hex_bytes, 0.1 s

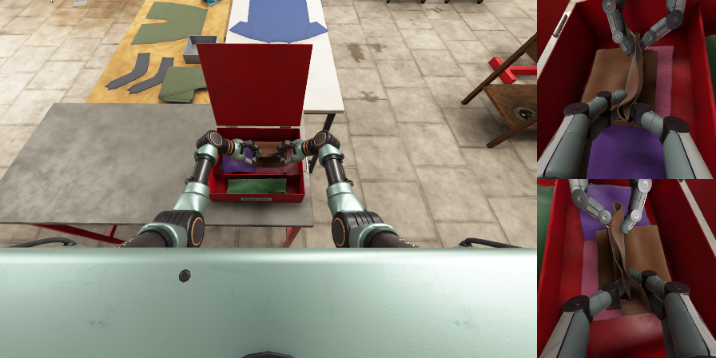R 47 716 475, -63 72 28, 10 -28 96, 0, tips 0 -5 143, 12 7 145, -12 7 145. L -49 716 476, 64 72 28, 10 28 -95, 0, tips 0 5 143, 12 -7 145, -12 -8 145. Base. Head 0 63. Camera 1637, 0 89 45, 100 0 0

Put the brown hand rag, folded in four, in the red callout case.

800800800800800800FFF8007F080C8008008008008008008008067FE800800800FFF80080C808800800800800800800800800800800800
